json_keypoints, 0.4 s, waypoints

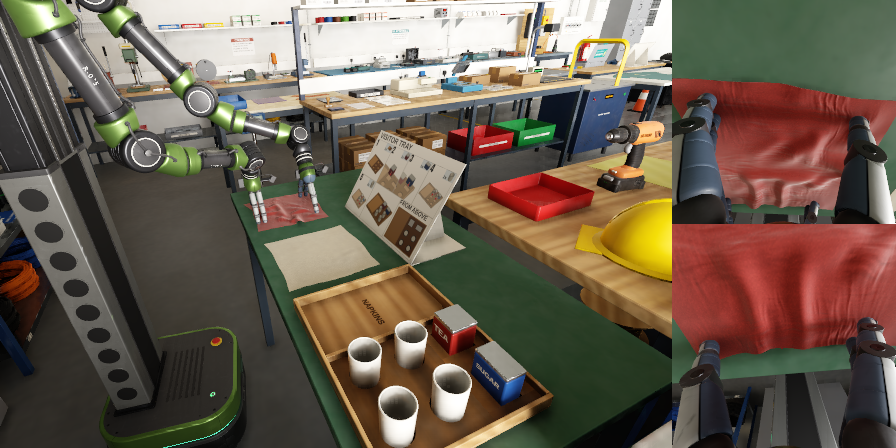R 413 106 13, 0 -1 -100, 16 -99 1, 126, tips 0 -83 143, 12 84 143, -12 77 146. L 610 127 13, 0 1 -100, 15 -99 -1, 126, tips 0 83 142, 12 -79 145, -12 -79 145. Base. Camera 441 -1106 579, 19 86 -47, 97 -24 -4
{"right": {"points": [412.5, 107.3, 133.2, 401.6, 178.1, 12.4, 424.6, 33.9, 14.1], "thumb": [0.0, -82.6, 142.5], "index": [11.5, 84.0, 143.1], "middle": [-11.5, 77.4, 145.5]}, "left": {"points": [609.5, 126.1, 133.0, 621.0, 54.9, 12.4, 598.9, 199.3, 13.5], "thumb": [0.0, 83.1, 142.3], "index": [11.5, -79.1, 145.1], "middle": [-11.5, -78.9, 144.9]}, "base": [0.0, 0.0, 0.000]}

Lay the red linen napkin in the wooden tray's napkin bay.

{"right": {"points": [406.9, 106.6, 131.2, 395.6, 176.4, 10.6, 418.0, 34.6, 11.9], "thumb": [0.0, -76.2, 145.9], "index": [11.5, 74.0, 147.1], "middle": [-11.5, 70.3, 147.9]}, "left": {"points": [609.7, 126.0, 131.0, 619.8, 54.7, 10.4, 600.1, 199.4, 11.6], "thumb": [0.0, 77.6, 144.9], "index": [11.5, -71.2, 148.0], "middle": [-11.5, -69.6, 148.0]}, "base": [0.1, -0.2, 0.000]}
